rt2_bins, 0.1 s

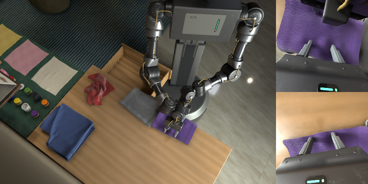R 603 -123 821, 32 -13 -94, -39 -92 0, 61. L 500 -82 821, 51 -21 -84, -38 -92 0, 62. Base. Camera 1165 -242 2482, -45 -6 -89, -9 100 -3

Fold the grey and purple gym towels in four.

0 128 126 128 128 129 128 136 128 126 128 128 128 128 134 128 128 128
